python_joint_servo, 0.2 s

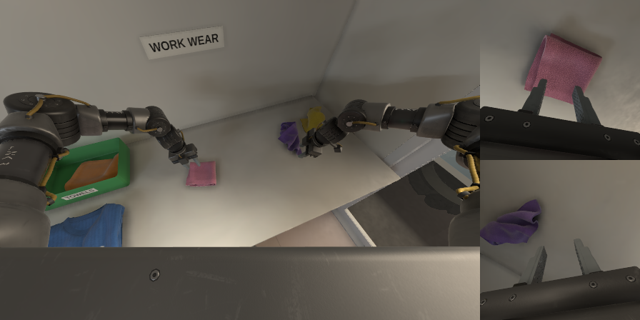R joints 86 44 -114 96 -45 -11 58, 581 -293 145, 29 17 -94, -95 20 -26, 47. L joints 83 32 -116 89 -50 0 -21, 532 225 97, 1 -20 -98, 21 -96 20, 44. Torso joints 844. Base. Head 0 56. Camera 121 0 747, 56 0 -83, 0 -100 0
right.servo_j([1.510, 0.763, -1.987, 1.668, -0.787, -0.200, 1.021])
right.gripper.move(0.047)
left.servo_j([1.452, 0.563, -2.029, 1.558, -0.873, 0.003, -0.375])
left.gripper.move(0.044)
torso.move(0.844)
base.move(0.000, 0.000, 0.000)
head.move(-0.001, 0.977)

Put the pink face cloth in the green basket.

right.servo_j([1.510, 0.764, -1.987, 1.668, -0.787, -0.200, 1.020])
left.servo_j([1.468, 0.409, -2.053, 1.505, -0.982, -0.030, -0.313])
